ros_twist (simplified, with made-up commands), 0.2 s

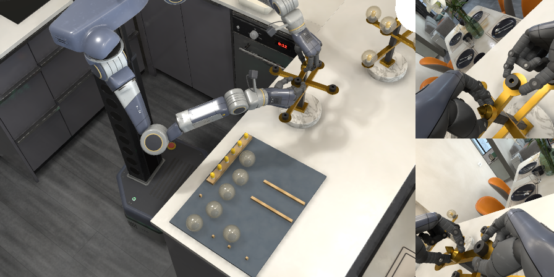R 624 97 254, 8 97 -25, 100 -8 0, 17, tips 15 24 124, 15 69 126, 6 43 74, -10 41 66, -22 40 59. L 624 173 261, 1 -1 -100, -96 28 -1, 13, tips 1 -32 122, 24 -57 124, 9 -62 126, -10 -42 56, -22 -42 51. Base. Camera 1045 -1074 1614, -34 49 -80, 87 48 -8

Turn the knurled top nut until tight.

right_twist: {linear: {x: 0.000, y: 0.002, z: 0.000}, angular: {x: 0.00, y: 0.00, z: 0.00}}
right_gripper: {position: 0.017}
right_thumb: {thumb_x: 0.000, thumb_y: 0.000, thumb_z: 0.000}
right_index: {index_x: 0.000, index_y: 0.000, index_z: 0.000}
right_middle: {middle_x: 0.000, middle_y: 0.000, middle_z: 0.000}
right_ring: {ring_x: 0.000, ring_y: 0.000, ring_z: 0.000}
right_little: {little_x: 0.000, little_y: 0.000, little_z: 0.000}
left_twist: {linear: {x: -0.002, y: 0.001, z: 0.001}, angular: {x: 0.00, y: 0.00, z: 0.00}}
left_gripper: {position: 0.000}
left_thumb: {thumb_x: 0.000, thumb_y: 0.000, thumb_z: 0.000}
left_index: {index_x: 0.000, index_y: 0.005, index_z: 0.001}
left_middle: {middle_x: 0.000, middle_y: 0.008, middle_z: -0.006}
left_ring: {ring_x: 0.001, ring_y: -0.006, ring_z: 0.001}
left_little: {little_x: 0.000, little_y: 0.000, little_z: 0.000}
cmd_vel: {linear: {x: 0.000, y: 0.000}, angular: {z: 0.00}}
